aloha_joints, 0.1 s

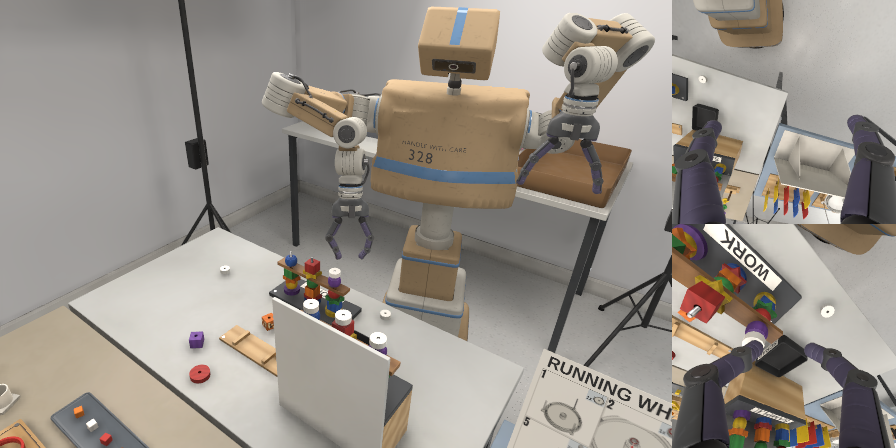R joints 116 30 -115 123 -64 -4 71, 390 -190 983, 26 9 -96, -34 94 0, 42, tips 0 -30 146, 0 29 146. L joints 154 16 -131 85 -85 59 50, 376 250 1237, 3 0 -100, -1 100 0, 126, tips 0 75 146, 0 -74 147. Torso joints 529. Base. Camera 1353 46 1630, -84 -24 -49, -28 96 1
[2.695, 0.284, -2.279, 1.488, -1.475, 1.023, 0.869, 1.00, 0.000, 0.075, 0.146, 0.000, -0.074, 0.147, 2.017, 0.519, -1.999, 2.140, -1.111, -0.063, 1.233, 0.33, 0.000, -0.030, 0.146, 0.000, 0.029, 0.146, 0.529, 0.000, 0.000, 0.000]

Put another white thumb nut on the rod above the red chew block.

[2.695, 0.284, -2.279, 1.488, -1.475, 1.023, 0.869, 1.00, 0.000, 0.075, 0.146, 0.000, -0.074, 0.147, 1.994, 0.496, -2.002, 2.078, -1.077, -0.011, 1.038, 0.34, 0.000, -0.030, 0.146, 0.000, 0.029, 0.146, 0.529, 0.000, 0.000, 0.000]
